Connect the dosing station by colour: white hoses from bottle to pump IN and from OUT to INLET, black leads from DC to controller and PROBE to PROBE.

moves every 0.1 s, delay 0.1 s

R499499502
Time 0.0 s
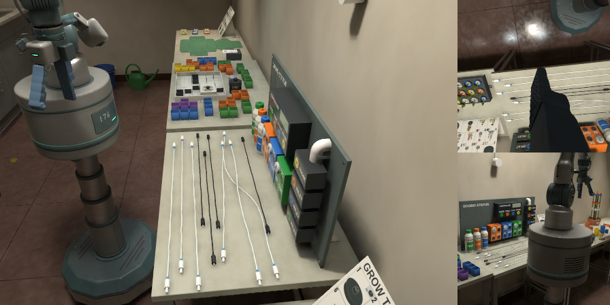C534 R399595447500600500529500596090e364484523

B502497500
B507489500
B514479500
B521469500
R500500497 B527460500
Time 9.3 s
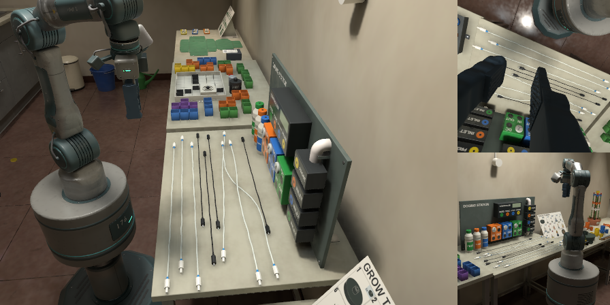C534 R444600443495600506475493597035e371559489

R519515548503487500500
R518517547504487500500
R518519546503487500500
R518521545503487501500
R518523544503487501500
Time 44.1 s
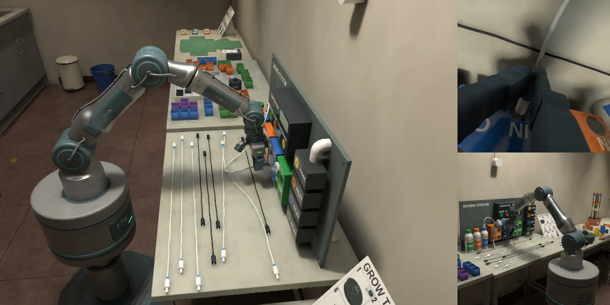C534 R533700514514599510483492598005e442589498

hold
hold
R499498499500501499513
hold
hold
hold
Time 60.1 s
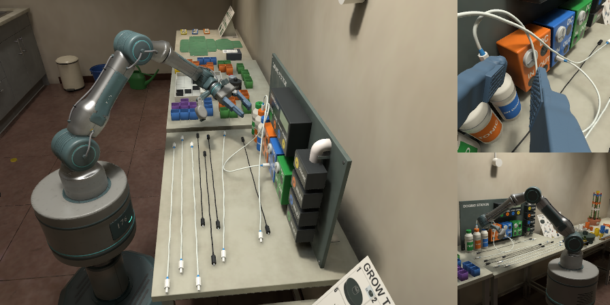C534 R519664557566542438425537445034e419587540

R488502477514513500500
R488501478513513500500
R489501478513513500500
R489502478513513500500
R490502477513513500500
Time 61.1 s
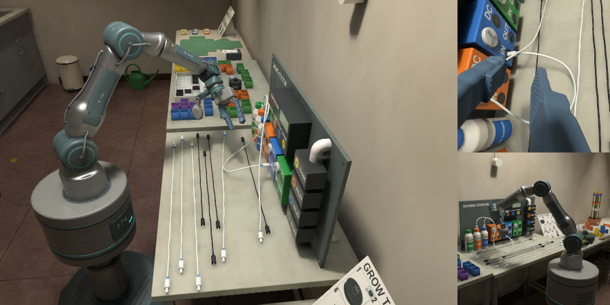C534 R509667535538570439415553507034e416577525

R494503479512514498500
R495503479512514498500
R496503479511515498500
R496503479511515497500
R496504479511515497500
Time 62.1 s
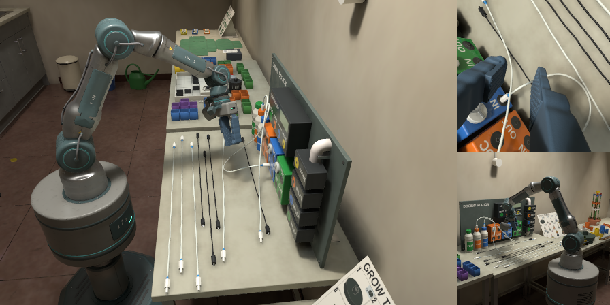C534 R506672512519589457444545570034e415571509

R501504480510515496500
R501504480509515496500
R502504481509515496500
R502503481509515496500
R503503480509516496500
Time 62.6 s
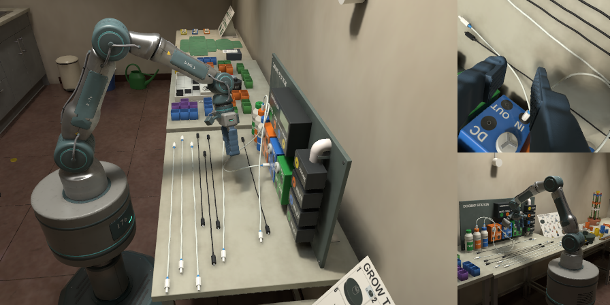C534 R507675502515594469471534590034e415570502

R503504481509516496500
R504504481508516496500
R504504482508516496500
R504504482508515496500
R505504482508515495500
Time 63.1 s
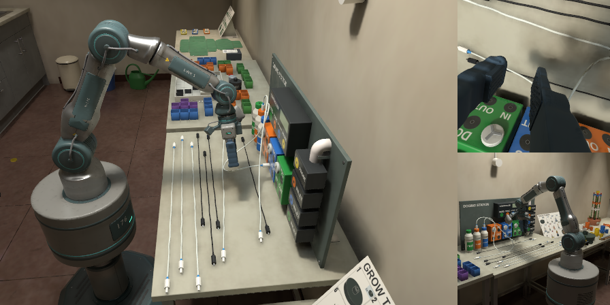C534 R509678491515597480503519598034e416570496

R506504482508516495500
R506504482508516496500
R506504482508516496500
R506504482508516496500
R506504482507516495500
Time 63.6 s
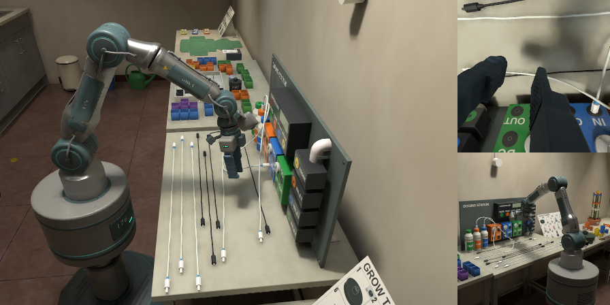C534 R512681482518598490533503594034e417571490

R507504482507516495500
R506504482507516496500
R506504482507516496500
R507504483507517495500
R507504482507517495500
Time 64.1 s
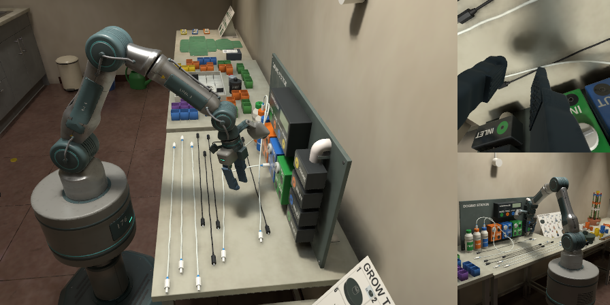C534 R516684472525597497560487579034e419572484

R507504482507516495500
R506504482507516496500
R506504483507516496500
R507503483507516495500
R507503482507517495500
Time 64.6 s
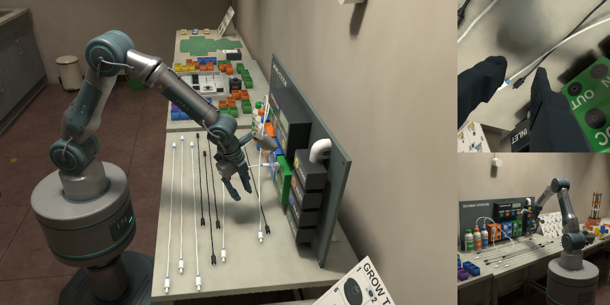C534 R521687461534594502581470550034e421573478

R506504482506517496500
R506505483506516496500
R507505483506516495500
R507506483507517495500
R507507485506516495500
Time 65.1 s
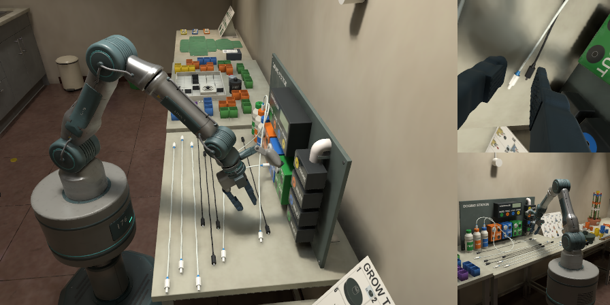C534 R524690452541591501589459522034e423575474

R506508486506515496500
R506511487504512497500
R508516485502506498500
R509520487501502499500
R508519492
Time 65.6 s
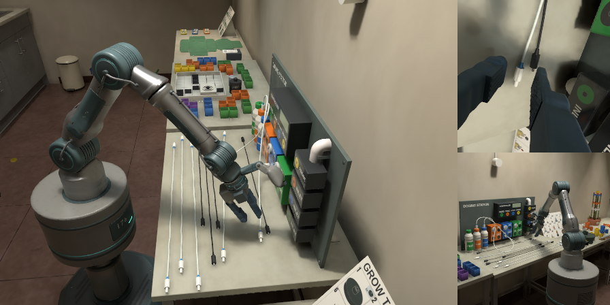C534 R529699443547588500588453499034e429581469

R504513497
R500505500
hold
hold
hold
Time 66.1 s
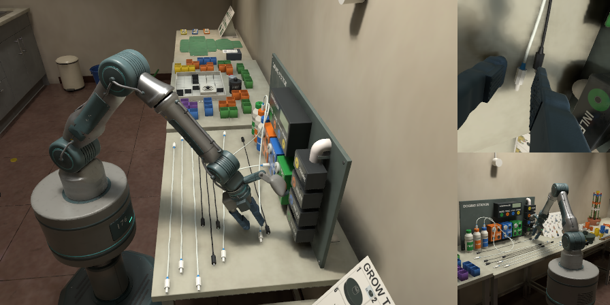C534 R530703442547588500588453499034e432583468

hold
hold
R500499501
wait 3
R500507497500501500484
R502515493500502501500
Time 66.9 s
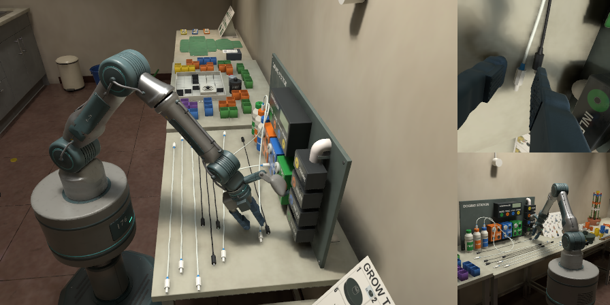C534 R530703443547588500588453499034e432583468

R504517493
R504514496
R503511498
R503509500500500501500
R499506501500500503500
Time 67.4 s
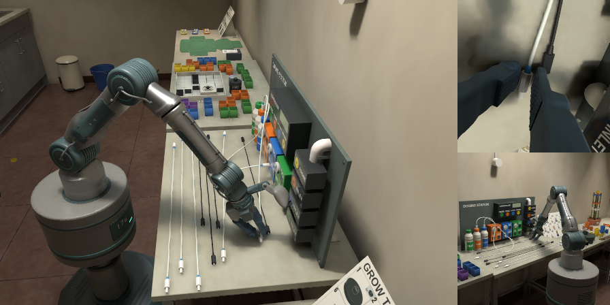C534 R532711440546589499589454498018e437588465

R494503501500500505500
R492501500500500507500
R492502501500500507500
R495501506
R497501511
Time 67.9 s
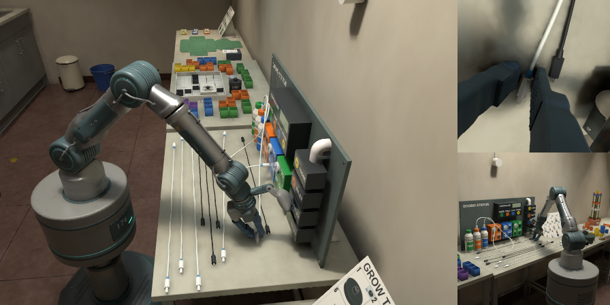C534 R530713441536593499593464498018e439590466

R498500509
hold
hold
hold
R501503500500505500500
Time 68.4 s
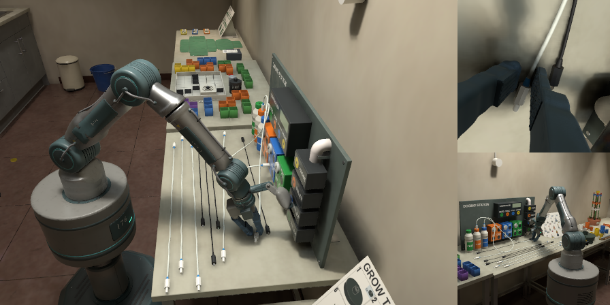C534 R530714443536593499593464498018e439589467

R502505499500509500482
R503505500500507500500
hold
hold
R500501500
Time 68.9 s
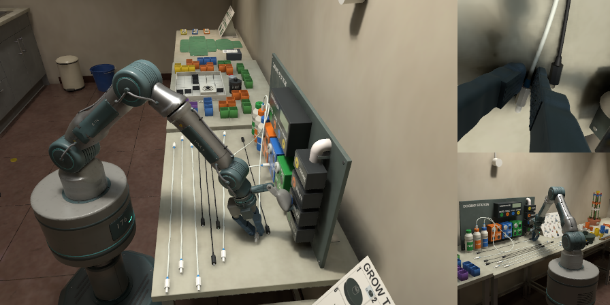C534 R530714442535593495593464490011e440590467

R498494500
R496484500
R494477500
R494478499
R497488499
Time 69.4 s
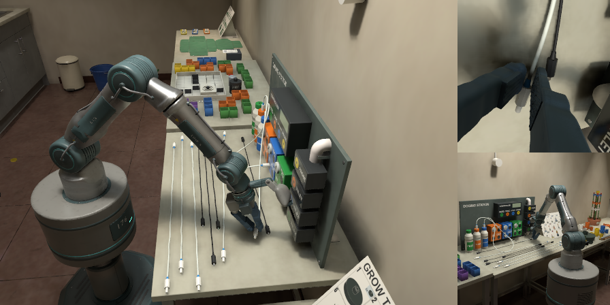C534 R529708442536593496593464490011e437587468

R499496500
hold
hold
R491492502499495501500
R482486505498489502500
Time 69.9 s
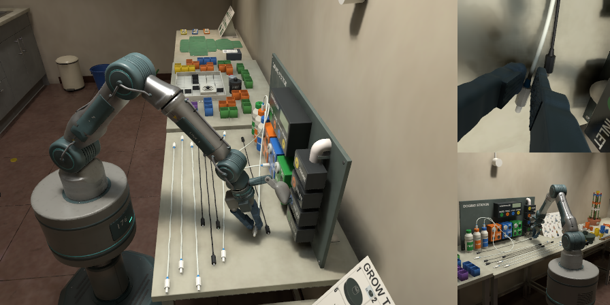C534 R528706442535593496593465490011e435585469

R478482514498485502500
R479484523498483502500
R483487531497482503500
R488490535497482503500
R492492537497482503500
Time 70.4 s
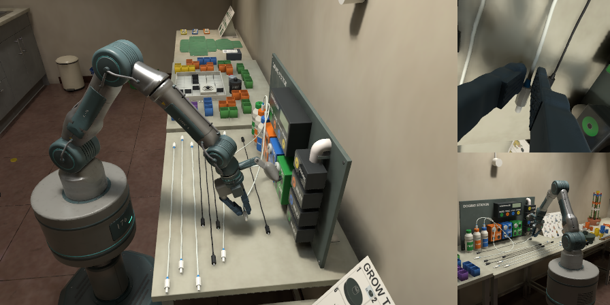C534 R519698454532595501593469521011e427578473

R493494537497482503500
R495494537498482503500
R497495538498481503500
R498496537498481502500
R498497537498482502500
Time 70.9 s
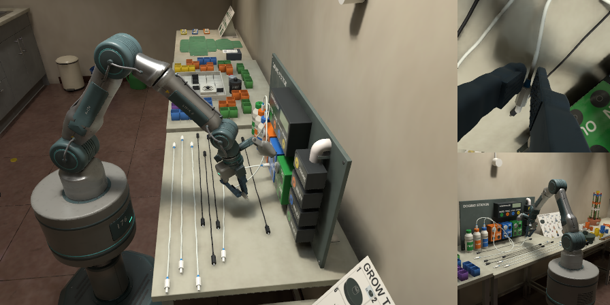C534 R517696474525597505581476554011e425576481

R498497537498482502500
R499497538498482502500
R499497538498482502500
R499497537498482501500
R498497536498481502500
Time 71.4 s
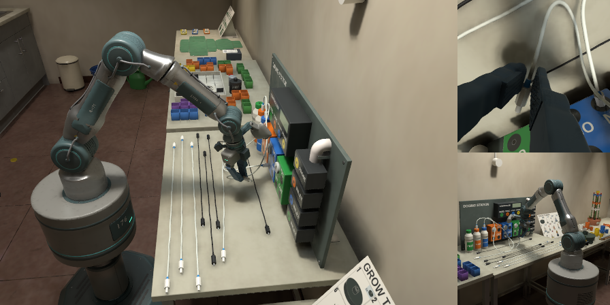C534 R517695497518598508556483581011e427577491

R498497537498481502500
R499497537498482502500
R499497537499482501500
R498497536499482501500
R498496536498482502500
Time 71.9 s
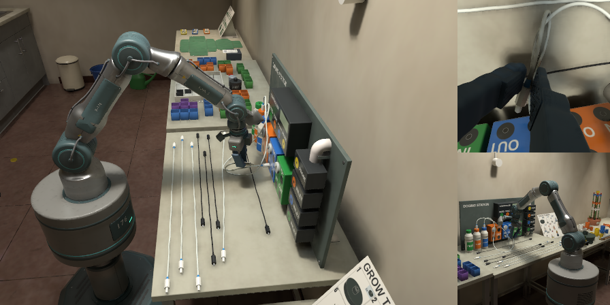C534 R518694515512599509528488595011e430579498

R498496536498481502500
R499498536499481502500
R501499535499483501500
R502501533499484501500
R505504528499488501500
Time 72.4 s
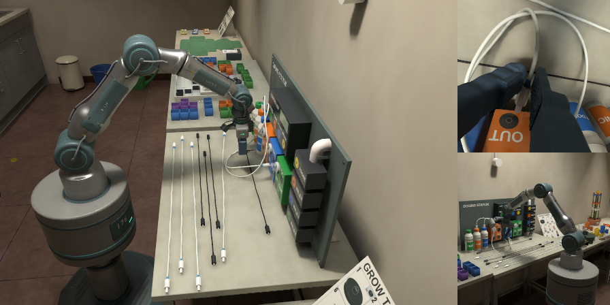C534 R519694535506600508494492600011e433583507

R508507522500493501500
R511510515
R511510508
R507506503
hold
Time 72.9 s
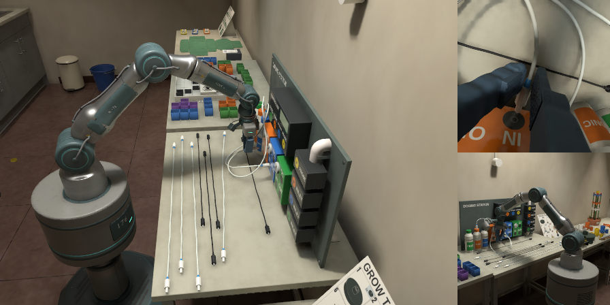C534 R525699544503600508485493599011e440591513

hold
hold
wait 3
R498498499
hold
R499498499
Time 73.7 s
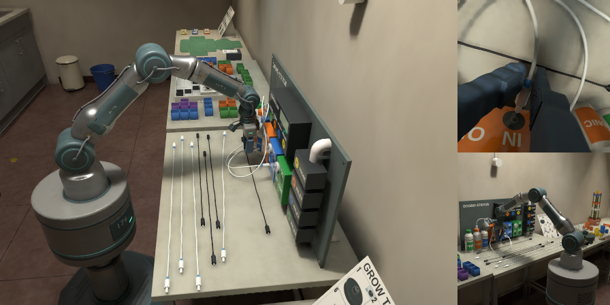C534 R525699544504600508485492599011e441591513

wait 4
R502498500
R505498500500499500500
R506499500
R505499500
R505498500
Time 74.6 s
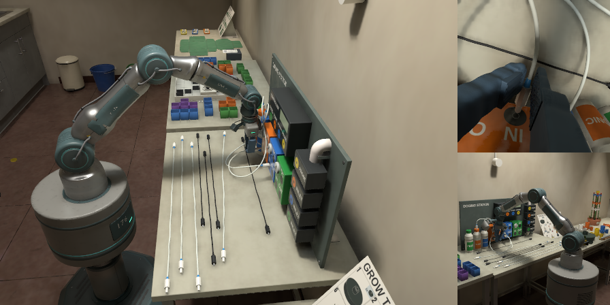C534 R527699545503600508484493598011e442593513

R505498500
R505498500
R505497500
R506498500
R506498500
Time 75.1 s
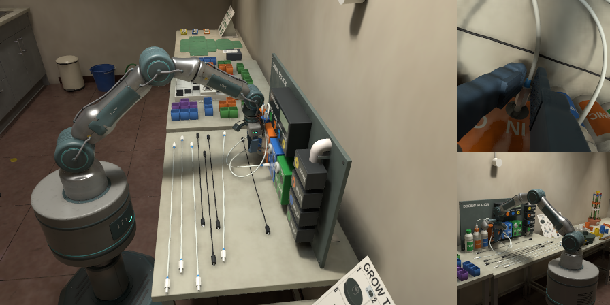C534 R530699545505600508484493598011e444595514

R506498500
hold
hold
hold
R502499500
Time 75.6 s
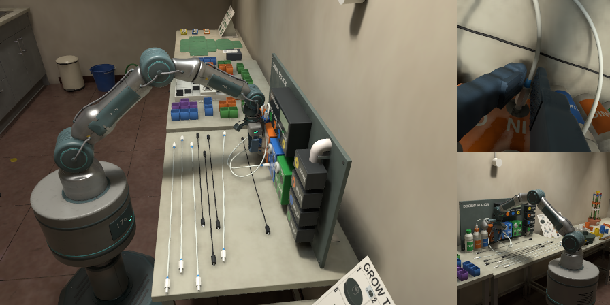C534 R530699545505600508484493598011e444595514

R499499500500500501510
R498499499500499501507
hold
R498498499500500502500
R498499499500500501500
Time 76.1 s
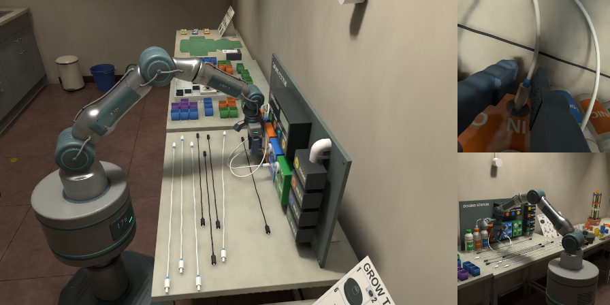C534 R530699545506600508483493598018e444595514

R494503499501500496500
R490505498502500491500
R493502496502500492500
R498499495
hold
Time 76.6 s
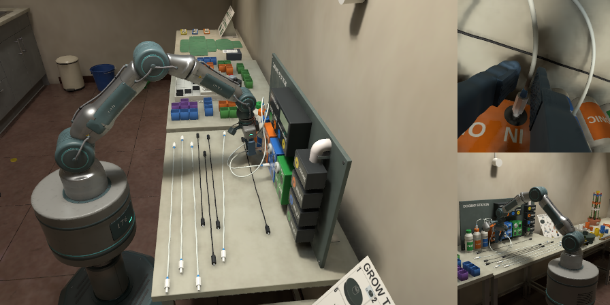C534 R528700544515598510483493598018e439589512

hold
hold
R498498499500500500482
hold
hold
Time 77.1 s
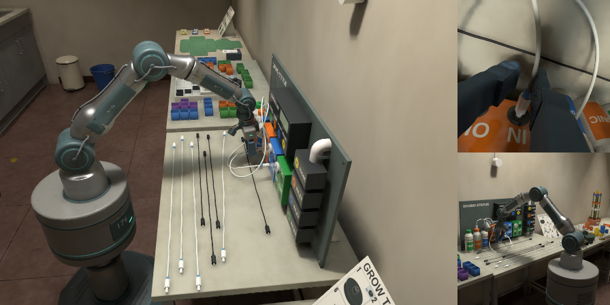C534 R528701544515598510483493598016e439589512

hold
hold
hold
R500498499
R502497499
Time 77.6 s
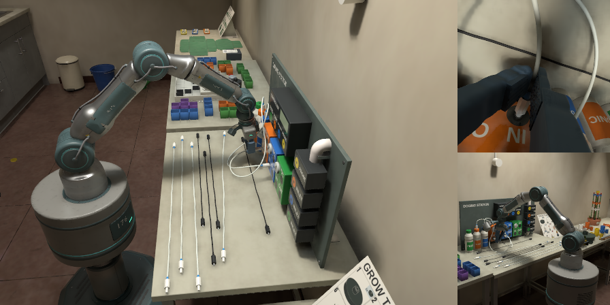C534 R528701544515598510483492598004e439589512

R505496500
R509496500
R510496500
R512496501
R515496501
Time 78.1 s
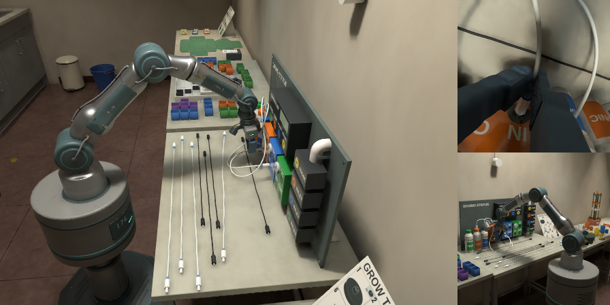C534 R529700544513599510483493598004e441592513

R517496501
R516496501
hold
R515497501
R511497501
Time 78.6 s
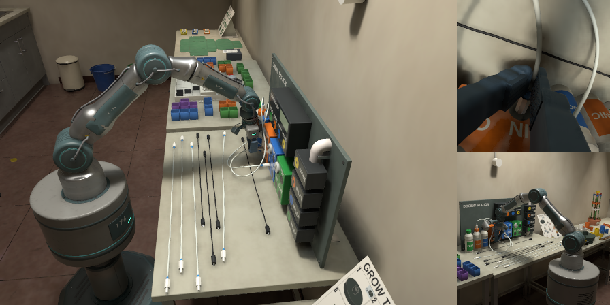C534 R530700544512599510483493598004e442593513

R507498500
R503498499
R500499499
R499499499
hold
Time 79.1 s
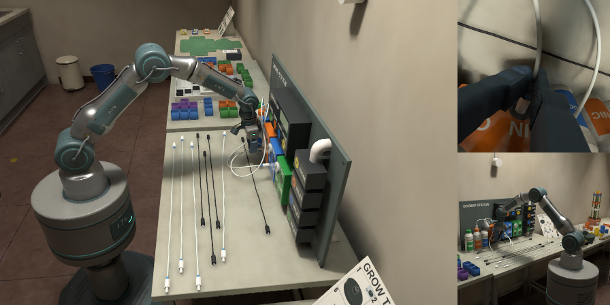C534 R530700544514598510483493598004e441591512

hold
R499498499500501500513
hold
hold
hold
hold
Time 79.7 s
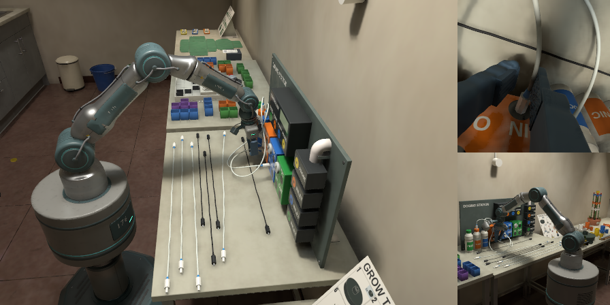C534 R530700544514599510483493598019e440591512

hold
R497494498
R495486497
R491479498500499500515
R487479500500497500500
R482484504500493501500
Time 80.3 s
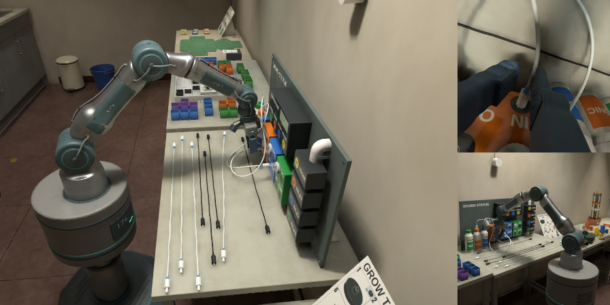C534 R528695544514599510483493598019e438588512

R476492508499487503500
R472498512498484504500
R471499514498483504500
R471499515499482505500
R473499516499482505500
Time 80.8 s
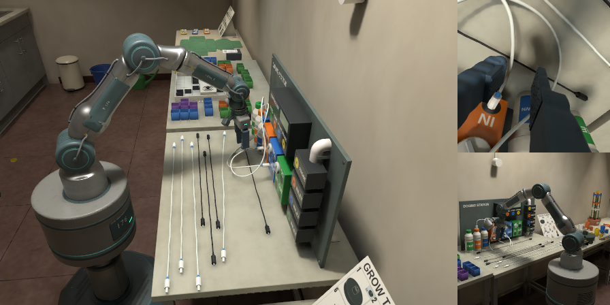C534 R516692549507599510461493592034e432583513

R474499517499483505500
R475499519500483504500
R478499520500483504500
R479499522500482505500
R482499524500482505500
